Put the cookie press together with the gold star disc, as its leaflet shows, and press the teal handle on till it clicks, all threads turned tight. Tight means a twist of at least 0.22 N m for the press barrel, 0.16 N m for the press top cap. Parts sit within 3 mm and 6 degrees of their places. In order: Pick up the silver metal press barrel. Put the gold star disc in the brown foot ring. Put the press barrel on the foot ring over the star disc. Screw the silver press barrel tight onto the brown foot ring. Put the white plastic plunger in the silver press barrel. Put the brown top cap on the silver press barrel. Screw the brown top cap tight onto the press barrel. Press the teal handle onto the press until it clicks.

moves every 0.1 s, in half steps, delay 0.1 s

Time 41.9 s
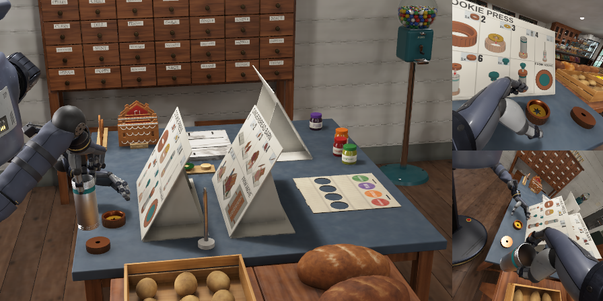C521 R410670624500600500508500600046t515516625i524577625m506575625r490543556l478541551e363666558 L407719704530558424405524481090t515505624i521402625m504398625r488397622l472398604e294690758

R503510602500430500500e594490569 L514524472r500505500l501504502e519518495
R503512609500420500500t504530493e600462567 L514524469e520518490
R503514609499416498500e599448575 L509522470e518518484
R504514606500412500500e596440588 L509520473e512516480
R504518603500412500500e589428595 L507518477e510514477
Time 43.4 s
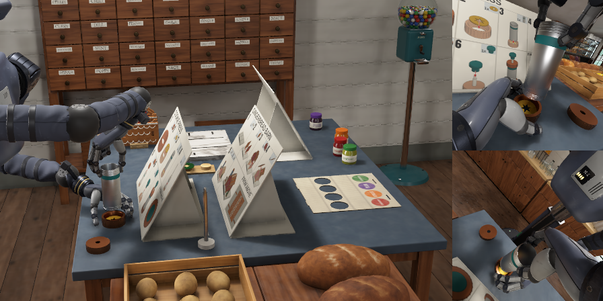C521 R413691692500600500410500456046t515516624i524577625m506575625r490543556l478541551e408635635 L412728693530557424405524481083t516502624i521404625m504404625r488403622l473403606e300697752

R500514503 Lt496502500
R500510500500500500500
R499508498 Lt496503499
hold
hold
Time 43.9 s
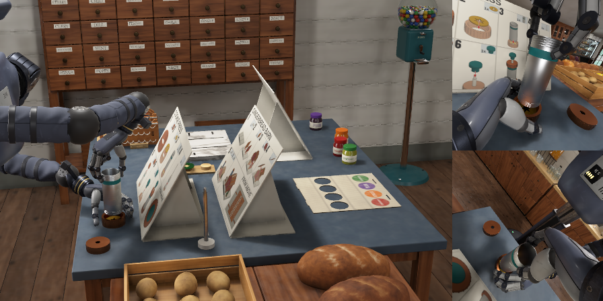C521 R413695694500600500413500451046t515516624i524577625m506575625r490543556l478541551e408637637 L412727693530557424405524481083t516502625i521404625m504404625r488403622l473403606e300697752

hold
R499502506496500498500t503534491i497482496m500485495 Lt497499499i500504500m500505500r500504500l500503501
R496506511494500495500t503537489i497480495m500484494 L498502501500498500500t499490499i500512500m500512500r500512500l500510503
R495512509495500496500 Lt499489500i500512500m500512500r500512500l500509503
R498516504m500484495 Lt499492500i500504500m500501500r500506500l500507502
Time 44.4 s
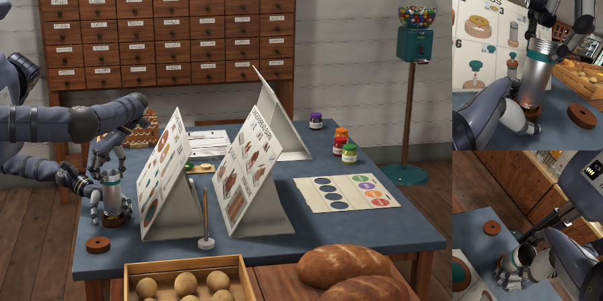C521 R412696695502600497413500451045t516516624i523577625m506575625r490543556l478541551e407637640 L412728694530557424405524480066t515495624i521414625m504413625r488413622l473410608e300696751

R500518500t503538488 Lt500495501i500499500m500498500r500501500l500501501
R499516498 Lt501481500i500506501m500503500
R499510498499500498500 Lt502467496i499515500m500508499
R502510499 Lt502467495i499516499m500509499l500501500
Lt502466492i500518497m501517498r500506500l500506500
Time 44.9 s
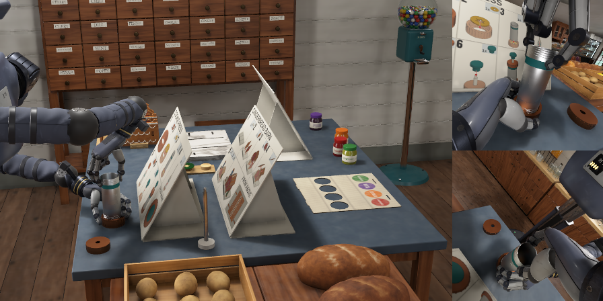C521 R412699695503600496413501451045t516517624i523578625m506576625r490543556l478541551e407639640 L411728693531558424405524480059t516488625i521417626m503410625r488413622l473411609e300696752

L503500500m501518498l499509500
Lm501518498
Lt501469493i499513498m501516498l498504500
Lt500471494i500492500m501515498l497502500
Li500488500
Li500485499
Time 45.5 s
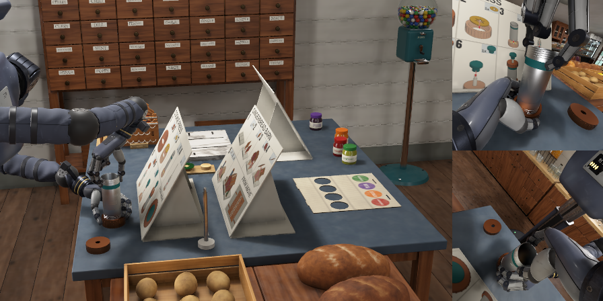C521 R412699695502600496413500451045t515517624i523578625m506576625r490543556l478541551e407639640 L412728694531558424405524480059t516489625i521419625m504412625r487416622l474417609e300697752

Li500487499m501517498r500506499
Li500495500
Ll497501501
Li500500501
hold
hold
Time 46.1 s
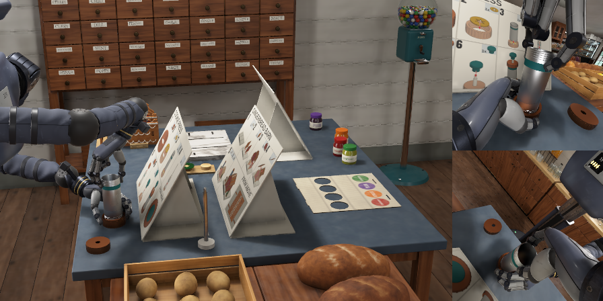C521 R412700695503600496413500451045t516517624i523578625m506576625r490543556l478541551e407639640 L412728694531558424405525480066t516488625i521402626m503410625r487414621l474417609e300696752

hold
R500502500501544502500t501532492i499482497m500485496e505504474
R503502500503588500500t501528493i499484497m500487496
R505502496504606499500t501526494i499485497m500488497
R503502498504608499500t502524495i498486498m500489498e505518402
R502502499506610501500t503523495i498487498m500490498
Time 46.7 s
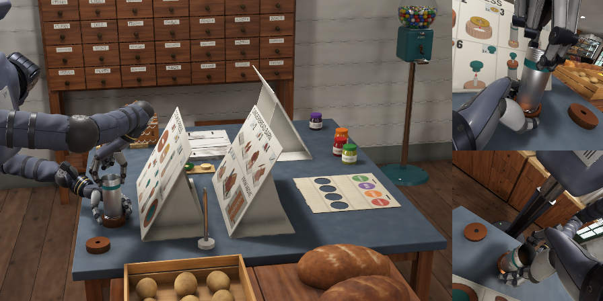C521 R413700695501600497400501498046t514516624i524577625m506576625r490543556l478541551e408642630 L412728694531558424405525480066t516488625i521402626m503410625r487414621l474417609e300696752

R500502497504610499500t504522496i498488499m500491498e493508389
R499504496503610498500i498489498
R499504496503608498500t504521496e483488399
R499504496504598499500
R499504498503588498500m500492498e490454445
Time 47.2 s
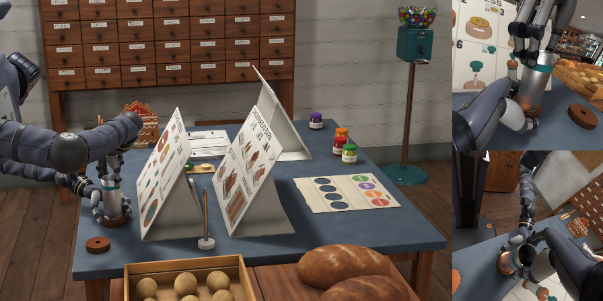C521 R413700695500600499444501583046t513515624i523577625m506576625r490543556l478541551e406642603 L412728694531558424405525480066t515488625i521402626m503410625r487414621l474417609e300696752

R499504498502580499500t504520496
R497504500500574500500
R496504498500572500500t504520497e494498482
R496504498500572500500
R497504500502576499500
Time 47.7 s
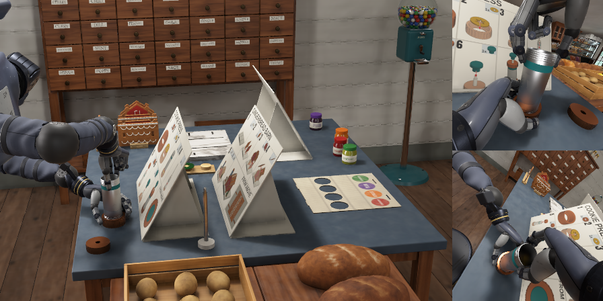C521 R413700694500600499513501599046t514515624i523577625m506576625r490543556l478541551e404633593 L412728694531557424405525480066t515488625i521402626m504410625r487414621l474416609e300696752

R498504501502582499500
R500504503500590500500
R500504503500600500500
R500504503502608499500e511550580
R497502502500610497500
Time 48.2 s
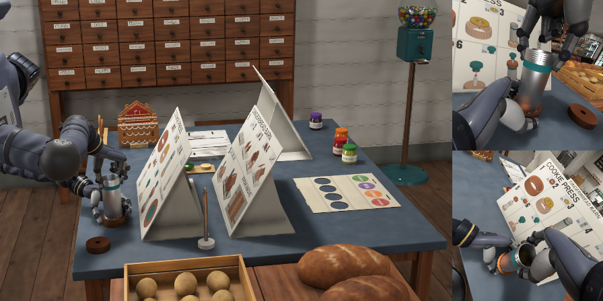C521 R413700694500600500579500561046t515515624i523577625m506576625r490543556l478541551e404645599 L412728693531558424405525480066t515488625i521402626m503410625r487414621l474416609e300696752

R500502503499610498500
R500502503500608500500e495548608
R498502501499582498500
R498502501497540500500
hold
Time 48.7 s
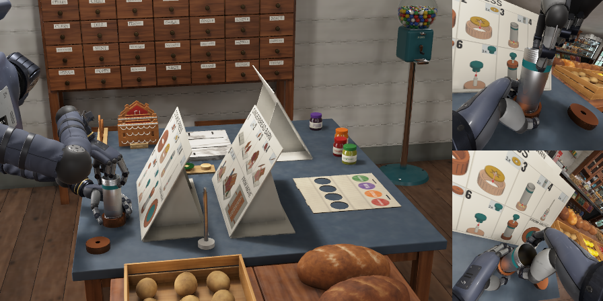C521 R413700694500600501596500474046t515515624i523577625m506576625r490543556l478541551e404657622 L412728694531557424405524480066t516487625i521402626m503410625r487414621l474417609e300696752

hold
Rt503519497i499490499
R501500502t501509499i500495499m500496499
R501498502t500499500i500501500m500501500
Rt500498500i500501500m500502500
R500498500t500497500i499503500m500503500
Rt500497500i500503500m500504500
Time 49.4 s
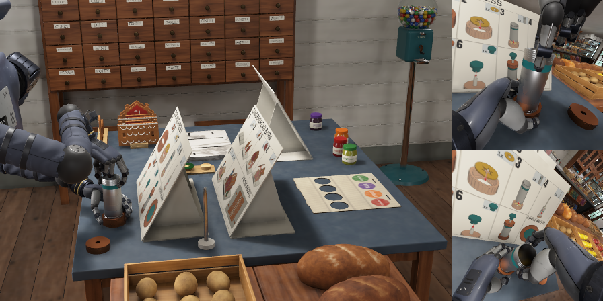C521 R413700694500600500595500469051t515513624i523580625m506578625r490543556l478541551e404657624 L412728694531557424405524480066t516487625i521402626m503410625r487414621l474417609e300696752

R500498500500492500500t500493500i500508500m500508500r500499502l500499501
R500498500500456500500t500495500r500497504l501497503
R500500500500416500500i500504500r500498506l501498505e510458424
R500502497500396500500r500499504l501499503
R499500496500392500500l500500502
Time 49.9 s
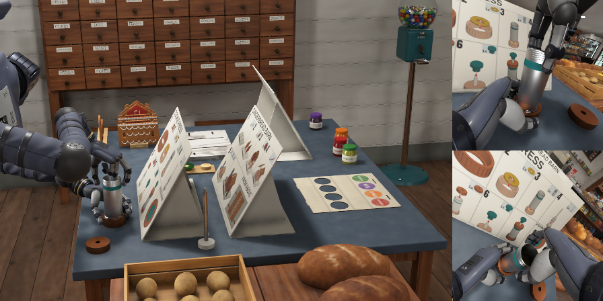C521 R413700695500600499598500519064t515507624i523587625m506586625r490540562l479539555e406650611 L412728694531558424405524480066t516487625i521402626m503410626r487414621l474417609e300696752

R499500498500390503500r500500502l500500502e490452406
R498500501500392503500
R500500500501400502500r500500502e491446443
R499500498501410502500r500500502l500500502e497434464
R502498499501418502500r500500502
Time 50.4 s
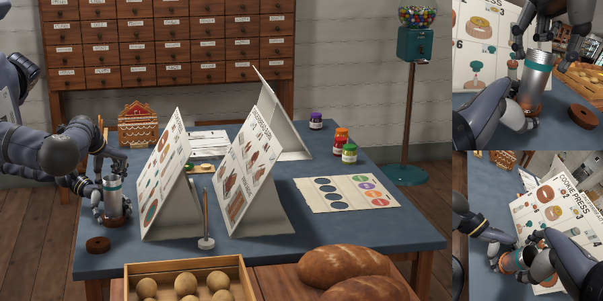C521 R412700694500600498543502590065t515507624i523587625m506586625r490540564l478539558e404636594 L412728694531558424405524480066t516487625i521402626m503410626r487414621l474417609e300696752

R504498499501426502500r500500502
R504500499503432500500l501500501
R503500500501432502500e502526509
R501498502501424502500e500572520
R500500503501418502500e498590530
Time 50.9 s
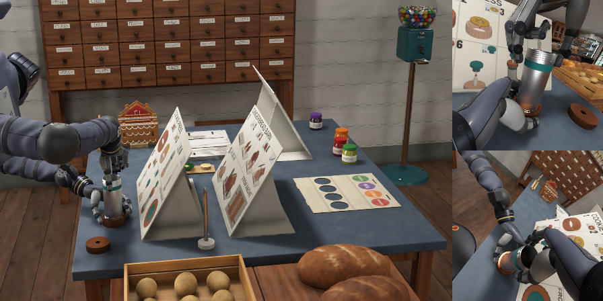C521 R413700694501600499486501599065t515507624i523587625m506586625r490540566l479539559e405633595 L412728694531558424405524480066t516487625i521402626m503410626r487414621l474417609e300696752

R500500500501410502500
R500500500500400500500
R501500502499392498500
R501500502497390500500
R501500502497392500500
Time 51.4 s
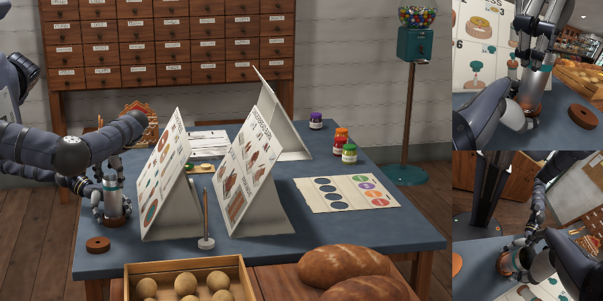C521 R413700694500600500409500542065t515507624i523587625m506586625r490540566l479539559e407646616 L412728694531558424405524480066t516487625i521402626m503410626r487414621l474417609e300696752

R502500499497392500500e506478602
R502500499499390498500
R503500500498392497500e496474589
R503500500496420498500
R502500499496462498500
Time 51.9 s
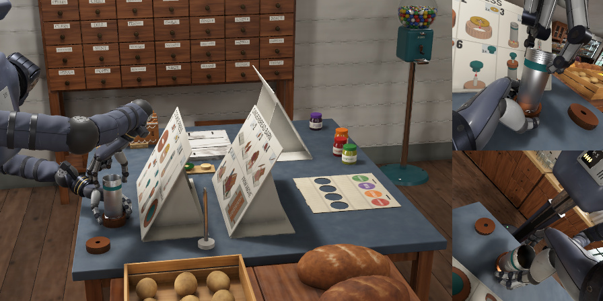C521 R413699695499600501411500454065t515507624i523587625m506586625r490540566l479539559e407642638 L412728694531558424405524480066t516487625i521402626m503410626r487414621l474417609e300696752

hold
hold
hold
hold
R504502499t500505500i500495500m500495500
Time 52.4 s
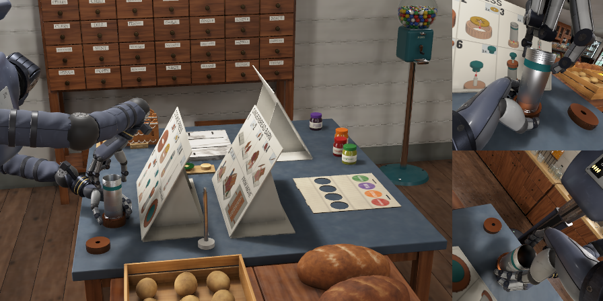C521 R413699694500600500413500450065t515507624i523587625m506586625r490540566l479539559e407641639 L412728694531558424405524480066t516487625i521402626m503410626r487414621l474417609e300696752

R508502497
R506502498t500505500i500495500m500495500
Rt500504500i500495500m500495500
R500502500t500504500i500495500m500495500
Rt500504500i500495500m500495500
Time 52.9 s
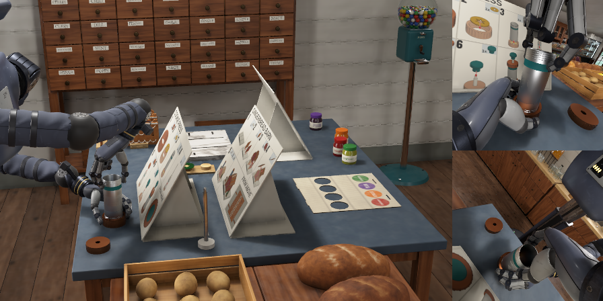C521 R414700694500600500413500450050t515513624i523579625m506578625r490540566l479539559e407641639 L412728694531558424405524480066t517487624i521402626m503410626r487414621l474417609e300696752

Rt500499500i500499500m501500500
R500500500500506500500t500506499i500498500m500498499r500500499
R500502500502544499500t501514498i500495499m500495498r500500497l500500498e505504471
R499504498502584499500t501520497i499492499m500491498
R500504497502604499500i499491499r500500497l501500497
R499504498503608500500t502519497i499490499m500489498r500500497l501501497e500522402
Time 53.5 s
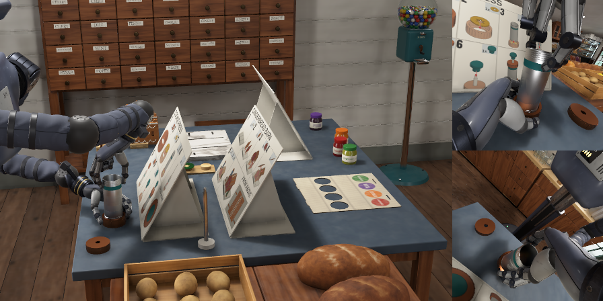C521 R414700694501600500402501478048t515515624i524578625m506578625r490540564l479539558e408643633 L412728694531557424405524480066t516487624i521402626m503410626r487414621l474417609e300696752

R497502500503610500500r500500497
R498502501501610502500r500500497l500500498
R500504500503610500500r500500497l500500498e484508398
R500502500502608499500
R500502500502600499500t503519497r500501497l500501498
